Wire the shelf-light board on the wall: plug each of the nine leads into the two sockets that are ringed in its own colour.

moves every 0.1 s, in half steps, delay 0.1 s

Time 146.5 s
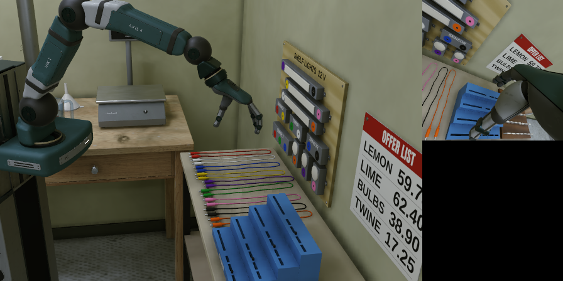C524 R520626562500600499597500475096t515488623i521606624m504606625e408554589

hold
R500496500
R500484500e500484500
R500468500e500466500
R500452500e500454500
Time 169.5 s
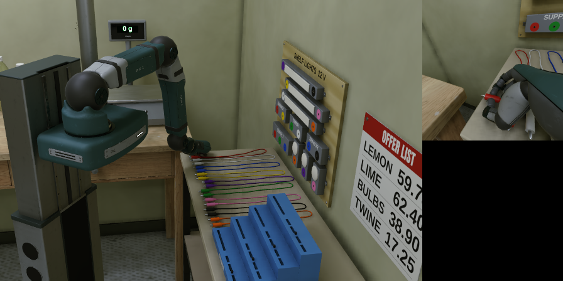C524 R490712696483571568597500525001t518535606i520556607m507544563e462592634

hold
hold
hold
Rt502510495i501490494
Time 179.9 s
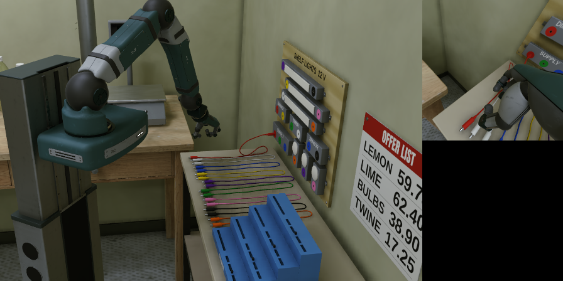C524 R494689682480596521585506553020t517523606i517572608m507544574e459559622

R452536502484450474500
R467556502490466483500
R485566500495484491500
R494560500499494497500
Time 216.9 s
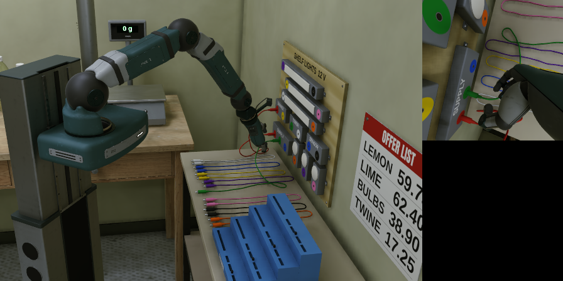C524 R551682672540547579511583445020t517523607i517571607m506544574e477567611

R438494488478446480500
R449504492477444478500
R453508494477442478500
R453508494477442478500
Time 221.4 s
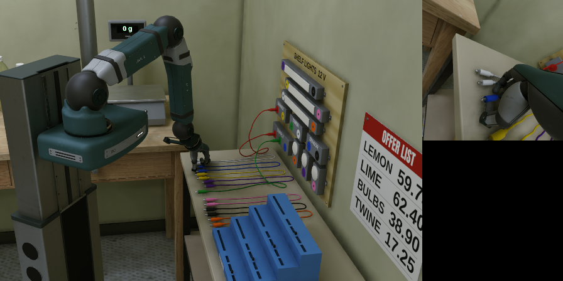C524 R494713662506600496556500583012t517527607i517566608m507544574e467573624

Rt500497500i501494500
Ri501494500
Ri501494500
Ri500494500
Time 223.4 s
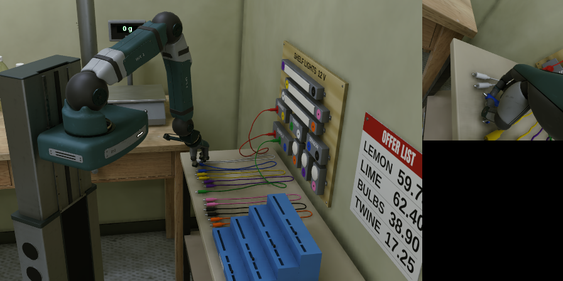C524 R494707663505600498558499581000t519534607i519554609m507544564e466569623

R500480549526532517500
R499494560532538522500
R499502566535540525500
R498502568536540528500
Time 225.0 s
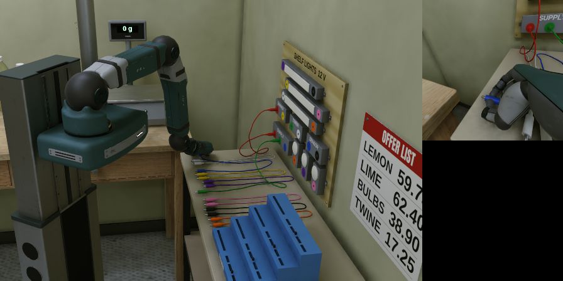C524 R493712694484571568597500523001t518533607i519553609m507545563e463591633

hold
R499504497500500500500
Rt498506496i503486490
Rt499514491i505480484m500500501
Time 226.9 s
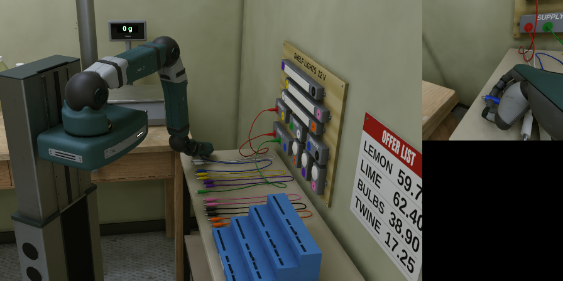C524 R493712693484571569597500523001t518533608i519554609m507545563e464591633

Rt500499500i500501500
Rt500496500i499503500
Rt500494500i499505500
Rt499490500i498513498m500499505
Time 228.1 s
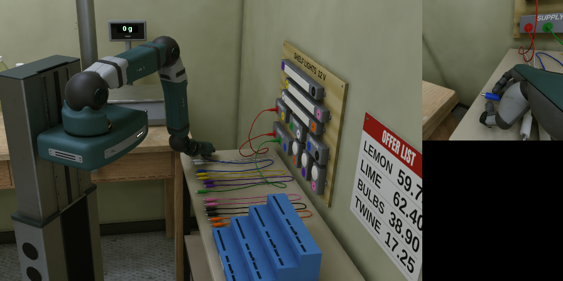C524 R493712693484571569597500523011t517528606i517566608m506543574e464591633

hold
hold
Rm500500502
hold
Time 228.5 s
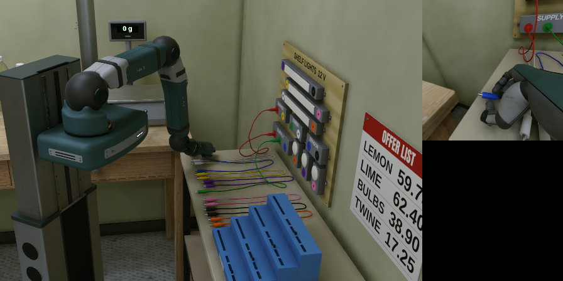C524 R493712693484571569597500523010t517529607i517566608m506544577e464591633

R501502503
R505504504m500500501
R504504506
Rm500499500
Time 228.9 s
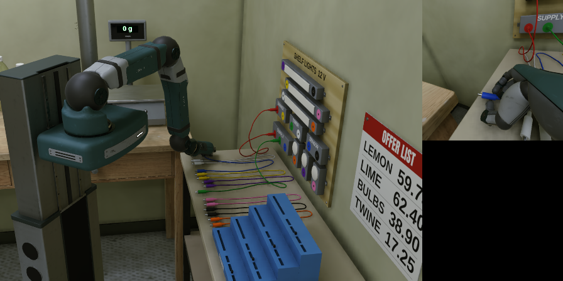C524 R494712694484571569597500523010t517529607i517565608m506543577e464591633

Rm500500499
hold
Rm500500499
Rt500501500i500499500m500500499
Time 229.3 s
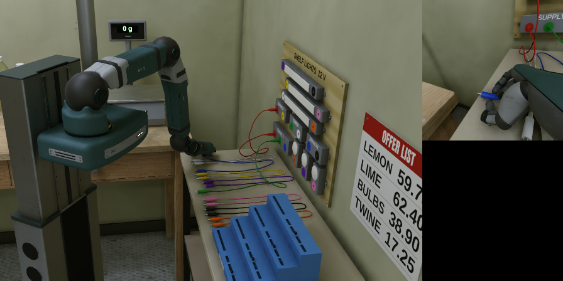C524 R494712694484571568597500523010t517529606i518565608m506543576e464592633

R500500500t501505500i501495500m500500498
hold
Ri500495500
Rt500502500i500495500
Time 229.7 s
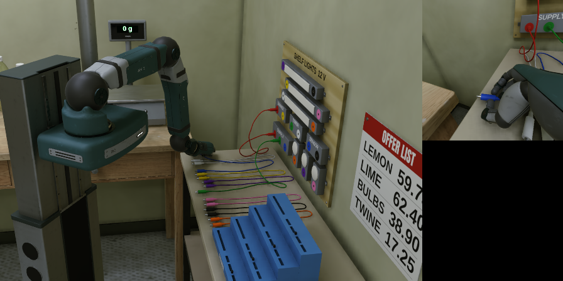C524 R494712694484571568597500523003t518533607i518561608m506543574e464592633

Ri501495500
Rt500497500i500499500
Rt500502498i501496498m500500499
Rt501506496i501493496m500500497
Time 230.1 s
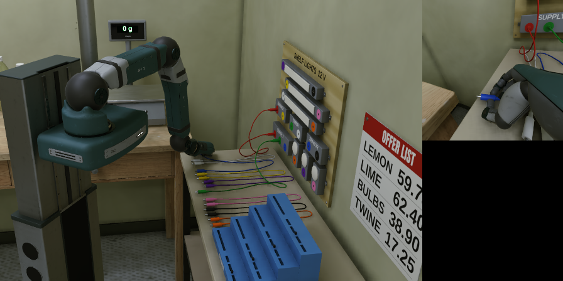C524 R494712694484571569597500523003t518533607i519558608m506543574e464592633

Rt501509495i502491495
Rt501508496m500500497
Rm500500497
Rm500500497
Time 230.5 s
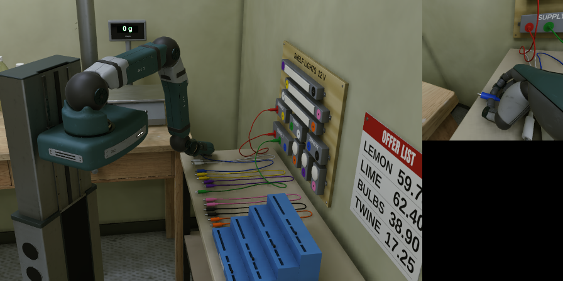C524 R494712694484571569597500523000t518534606i520556607m506543570e464592633

Rt500508496m500500497
Rm500500497
hold
Rt502515492i502487492m500501498
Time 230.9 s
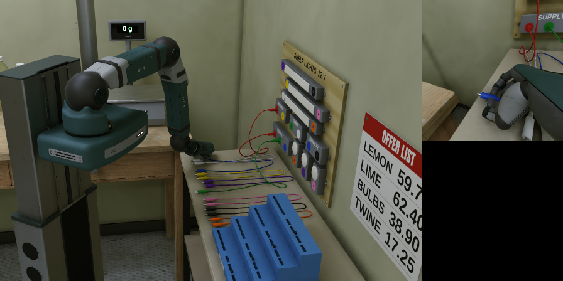C524 R494712694484571569597500523000t518534606i520556607m506543566e464592633

Rt503522485i503480486m500501498
Rt503523484i504479485m500501498
Rt503524485i505478485m500501498
hold
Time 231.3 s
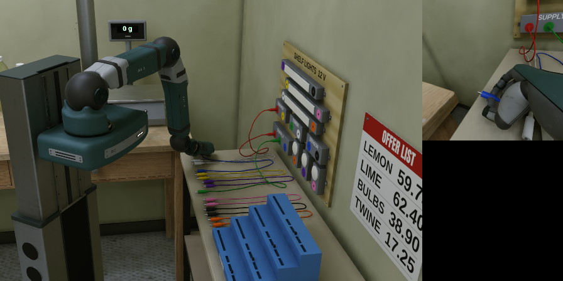C524 R494712694484571569597500523000t518535606i519556607m506544564e464592633

Ri505478484
Rt502523484
hold
hold
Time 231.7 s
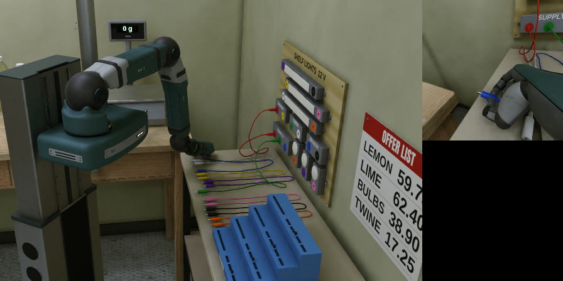C524 R494712694484571569597500523000t518536606i519556608m506545563e464592633

hold
R500476500
R503454497500502500500
R518440488503512510500
R536442476506524524500
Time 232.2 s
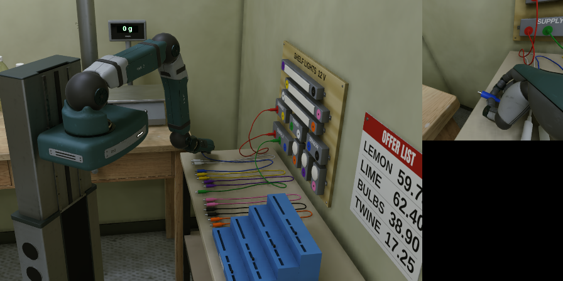C524 R495707694485571569598500522000t518536606i519556608m506545563e464584631

R554456463507536535500
R564472454510544541500
R569480452511548541500
R571482453511550541500
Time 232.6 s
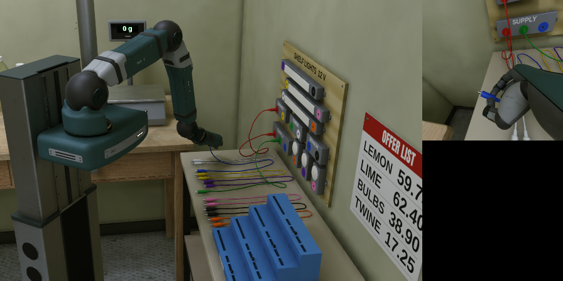C524 R506698686487563577597525496000t518536606i519556608m506545563e468575624

R571482453512552539500
R570482450512552539500
R571482451513552538500
R571480451513554538500
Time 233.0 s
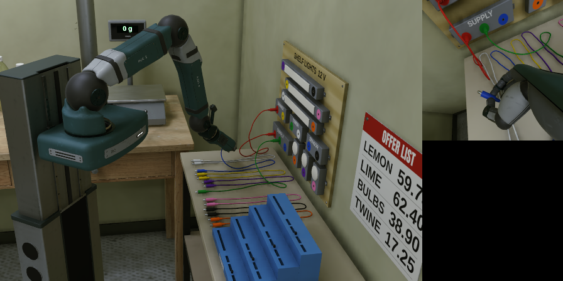C524 R520694677500554584578552467000t518536606i519556608m506545563e473571618

R571480451512554535500
R571482451512554535500
R571482451513556533500
R573482454511556530500
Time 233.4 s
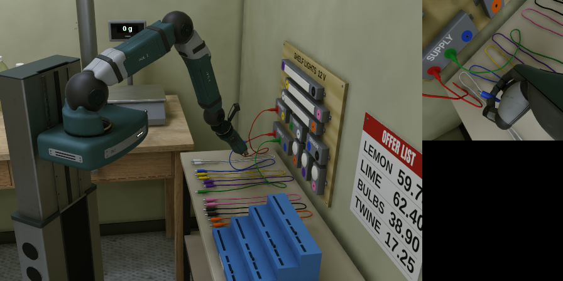C524 R535690668521549585545572448000t518536606i519556608m506545563e476567611

R578486462508550527500
R582494473507540520500
R579502486504526512500
R568508497502514505500
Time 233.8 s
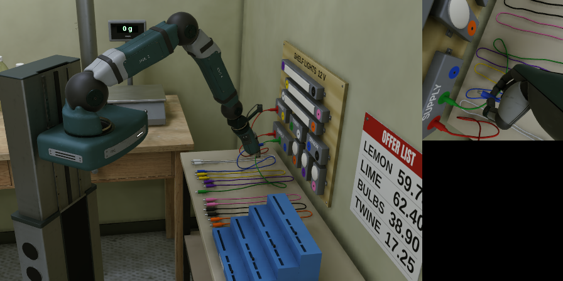C524 R552688662539549578514581443000t518536606i519555608m506545563e481571608

R551510503
R533508503500502500500
R519502501
R507500499
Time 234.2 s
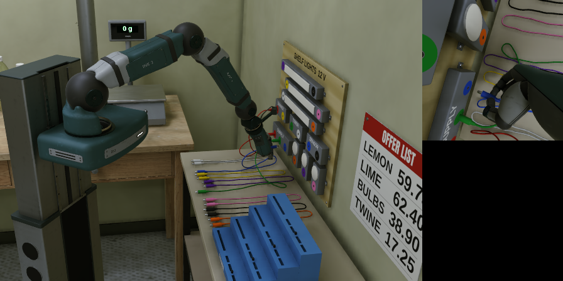C524 R562690663542549576510581442000t518536606i519555608m506545563e484576607

R501498498501500498500
hold
Ri505478482m500500499
R500500500
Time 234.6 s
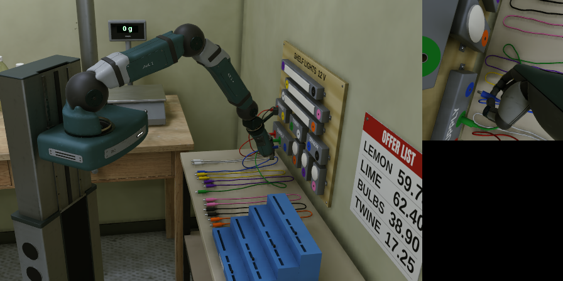C524 R562689662542549576511581442000t518536606i519555608m506545563e484576607

hold
hold
hold
hold
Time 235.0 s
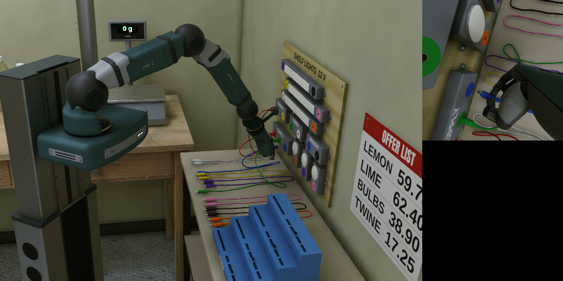C524 R562689662542549576511581442000t518536606i519555608m506545562e484576607

hold
hold
hold
R507504505497504507500
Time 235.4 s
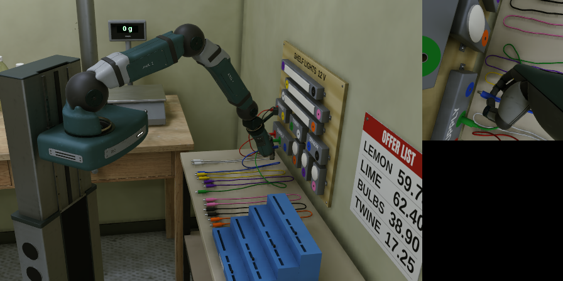C524 R562689662542549576511581442000t518536606i519555608m506545562e484576607

R513508510495506513500
R513508510495506513500
R510506506496504511500
R509502504
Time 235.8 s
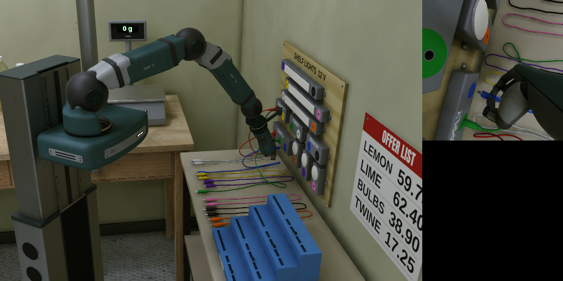C524 R564691664541554574502580440000t518536606i519555608m506545562e485581608

R510502502
R512500503
R511500500500502500500
R509500499
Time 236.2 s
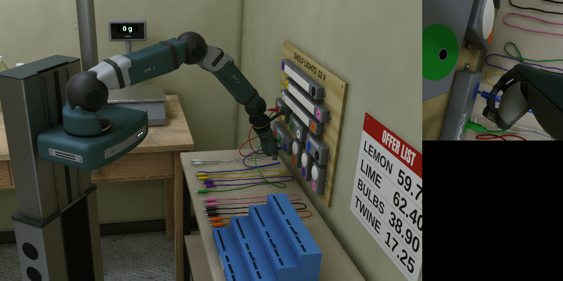C524 R566691665540556573501579439000t518536606i519555608m506545562e486583608

R509498499
R509498499
R508496497
R506494496
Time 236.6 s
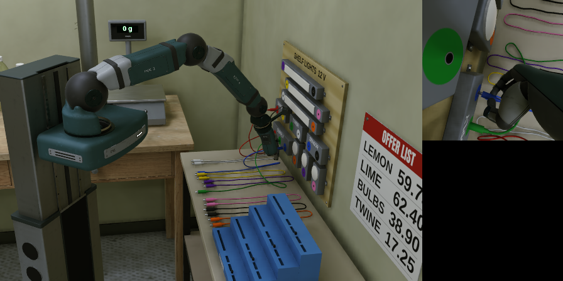C524 R567691664541556572500579439000t516536606i519555607m506545562e486583608

R504494495
R502492494500502500500
R502492494
R503496497
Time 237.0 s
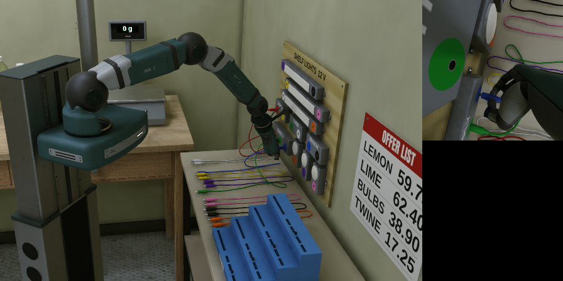C524 R567690663541556572499579439000t515536607i519556608m506545562e486582608

hold
R504498501
hold
hold
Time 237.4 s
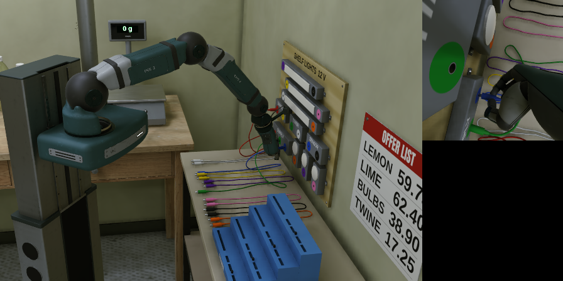C524 R567691663541556572499579439000t515536607i519556608m506545562e486583608

R503496499501500498500
hold
hold
hold
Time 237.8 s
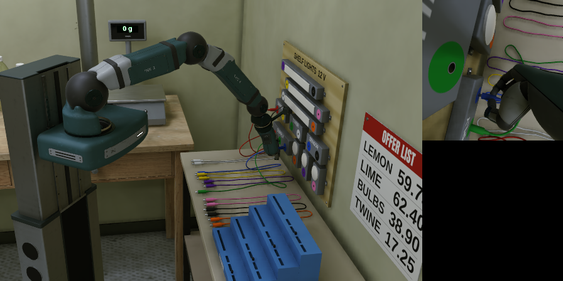C524 R567691663541556572500579439000t515536607i519556608m506545562e486582608

R504496501
R506496502
R507494503
R512494503
R514494503
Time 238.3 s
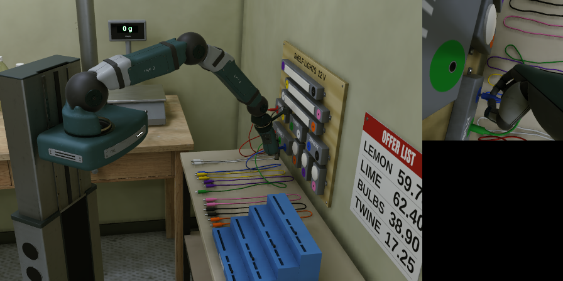C524 R568690664541556572499579439000t515536606i519556608m506545562e486583608

R514494503
R516494504
R520492504
R520492504
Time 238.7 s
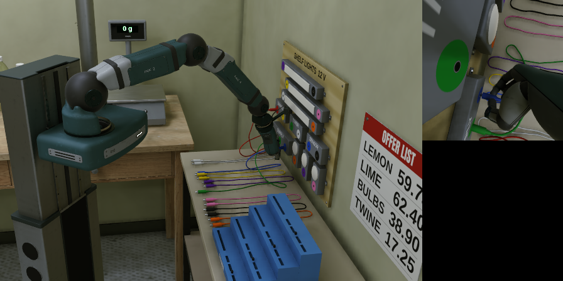C524 R568691664541556572499579439000t514536606i519556608m506545562e486584608

R519494506t507522485
R516494504
Rt507523484i505478484
hold
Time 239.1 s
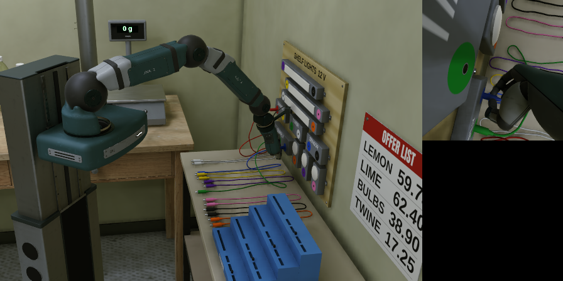C524 R569690664541556572499579439000t514536606i519556608m506545562e487585608

hold
R504498501500500500500t504512493i503488493
R494500500t501500500i500499500
R492500499t500498500i500502500
Rt500496501i500504500
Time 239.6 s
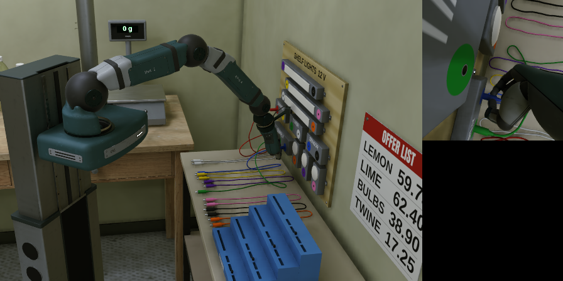C524 R569690663541556572499579439001t515535607i519556608m506545562e486583607

Rt500491499i499511499m500499503
Rt501491499i499511499m500498507
R499500502t502495500i499507500m500498508
Rt502500500m500499507
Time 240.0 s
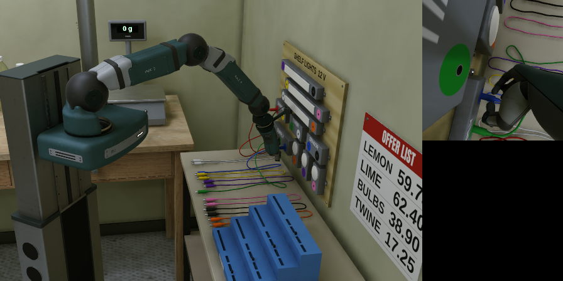C524 R569691663541556572499579439014t515526606i518567607m506543567e486583608

R499498497t502501500m500501506
R490488487t501504499i500496499m500501503
R477478476500502500500t501500500i500499500m500501502
R451466472500500500500t501504499i501496499m500500499
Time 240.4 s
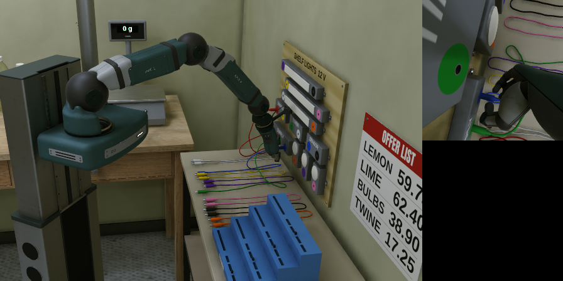C524 R567689662541556572499579439012t517528606i517566607m506543573e485579607

R430460472498494499500t500500501i500501500m500500501
R419462470494478493500
R418472467490462487500
R434486467486450481500t500499500
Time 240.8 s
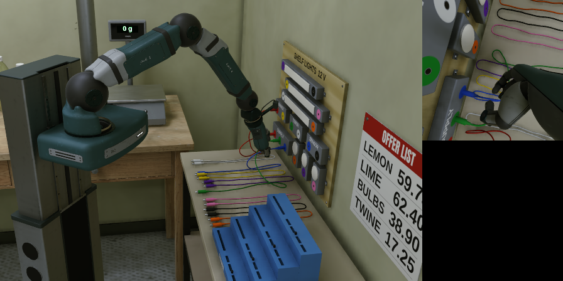C524 R553682656536556574508578438011t517528607i518566607m506543574e479563604

R449498471481444477500
R461506474479442477500
R463506474479442477500
R462506472478444474500
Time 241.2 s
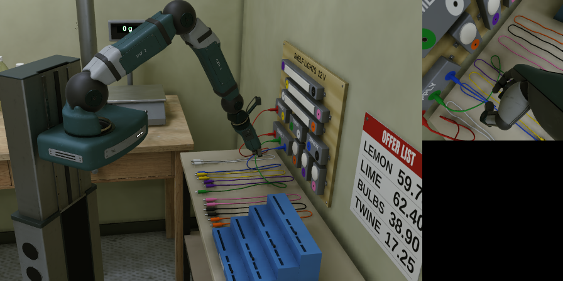C524 R542682650515562577544565439012t517528607i518566607m506543574e477557601

R462504472478444474500
R464504472476444473500
R463506474474446472500
R462506476474446472500
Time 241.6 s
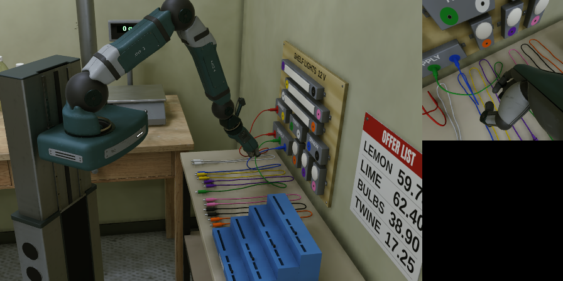C524 R534683643499573569577544454012t517528607i518566607m506543574e476555598

R462504476474446474500
R462504476472446474500
R464504477472448474500
R464504477473448472500
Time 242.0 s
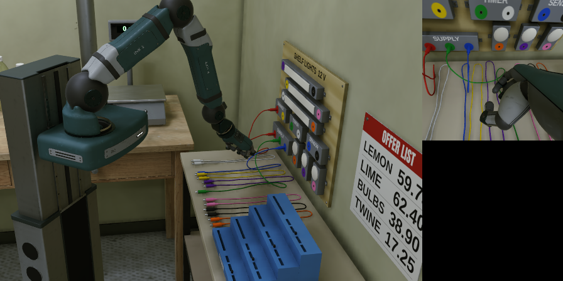C524 R526685637491586551596521482012t517528607i518566607m506543574e475552597

R462504476471448471500
R462506476471450471500
R463506479470450473500
R463504479468450472500
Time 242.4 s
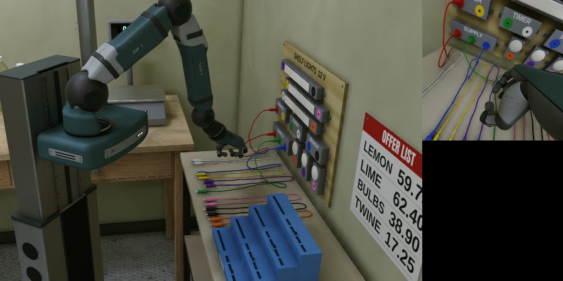C524 R519686631496595530599500515012t517528607i518566607m506543574e474551597

R461504478469450470500
R461504478469450470500
R461506478467452469500
R463504479467452469500
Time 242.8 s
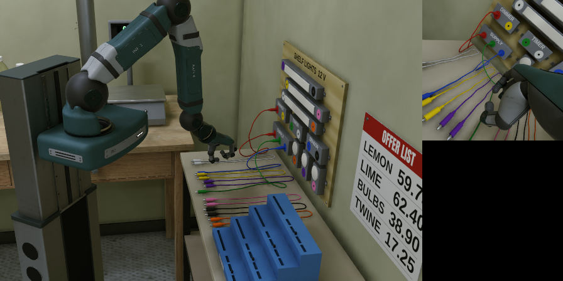C524 R512687626510599508585487550012t517528607i518566607m506543574e473551598

R463506479467452469500
R463506479468454468500
R465506479471458471500
R478502489481474482500
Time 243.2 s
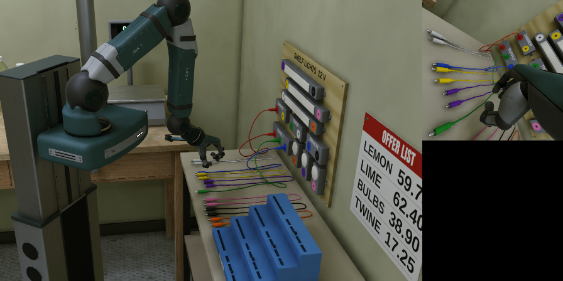C524 R505688621533594492560485578012t517528607i518566607m506543574e474553601

hold
hold
hold
hold
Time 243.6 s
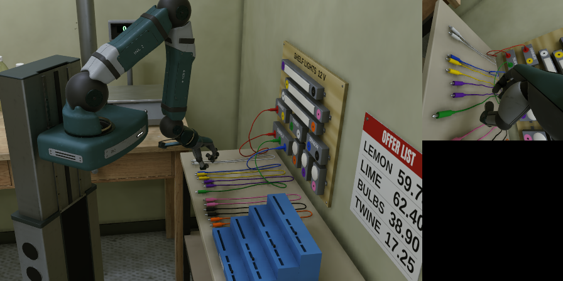C524 R504688620539592490554487583012t517528607i518566607m506543574e474554601

R501500498
hold
R500502500e507502505
Re514502508
Re519502512
Re514502508
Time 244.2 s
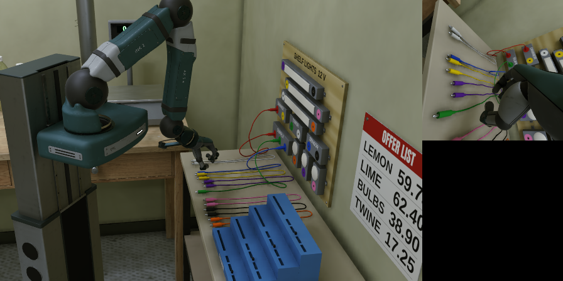C524 R504688620538592490554487583012t517528607i518566607m506543574e476554602

Re520502510
Re524502514
Re527506518
Re514504508
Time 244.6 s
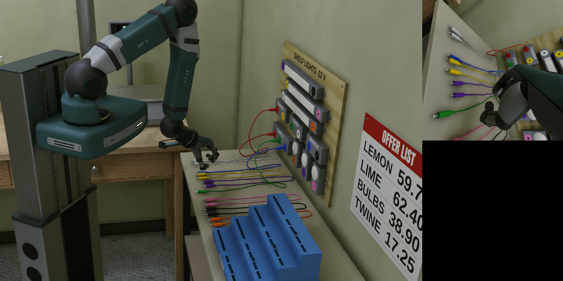C524 R504688620539592490554487583012t517528607i518566607m506543574e479554605

Re514502508
Re518502509
Re518504509
R500498500e515502510
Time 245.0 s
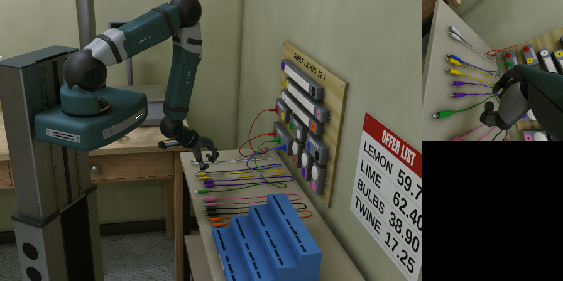C524 R504688620539592490554487583012t517528607i518566607m506543574e482555607

Re512502507
hold
hold
Re506498502
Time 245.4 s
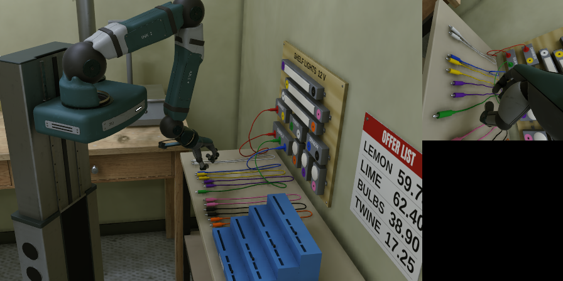C524 R504688620539592490554487583012t517528607i518566607m506543574e483555607

hold
hold
hold
hold
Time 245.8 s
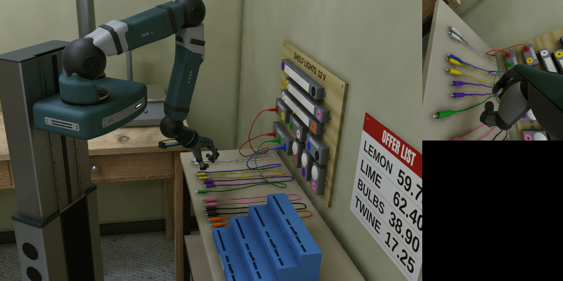C524 R504688620539592490554487583012t517528607i518566607m506543574e484555608

R493512495494492493500
R485526490488484487500
R478544485480474479500
R473554482476468475500
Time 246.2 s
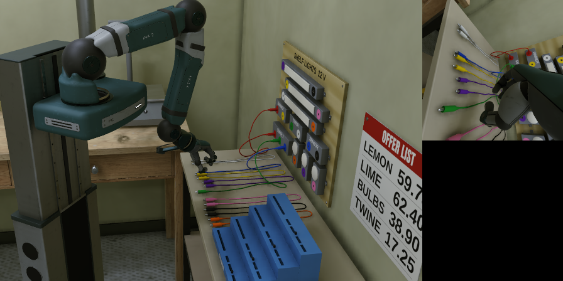C524 R501693618547587487544489589012t517528607i518566607m506543574e485562610

R471556482474468474500
R474548485477472476500
R480534490483480483500
R488522493491488490500
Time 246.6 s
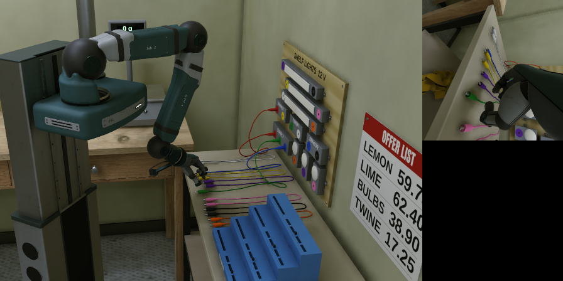C524 R497702615564576485524499597012t517528607i518566607m506543574e486578612

hold
R498502499498498499500
hold
hold
